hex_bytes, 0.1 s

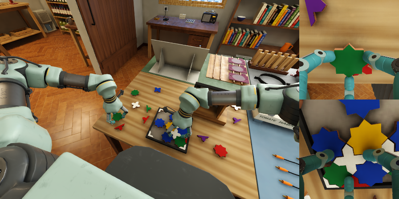R 140 566 288, -10 99 -9, 89 13 45, 56, tips 0 -37 146, 31 16 146, -32 18 146. L -185 554 375, 0 100 0, 99 0 11, 50, tips 0 33 146, 29 -17 146, -29 -16 146. Base. Head 23 47. Camera 603, 0 74 68, 100 0 0

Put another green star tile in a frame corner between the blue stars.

7FF8197C77FA80D8398FF80080080080881680480F7EC7FD7579517F2800800800BFE800800800800800800800800800800800800800800
